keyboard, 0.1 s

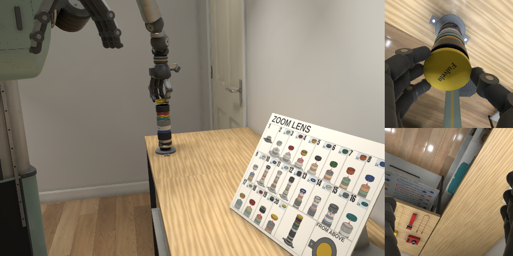R -214 15 753, 0 100 0, 77 0 64, 126, tips 0 -75 145, 23 74 147, 0 74 147, -23 74 147. L -138 278 1651, -2 100 2, 57 3 -82, 54, tips 0 34 144, 23 -30 146, 0 -37 147, -23 -29 146. Base. Camera 1363, -1 24 97, 100 5 0

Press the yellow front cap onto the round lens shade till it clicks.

L> f3 s1 x15
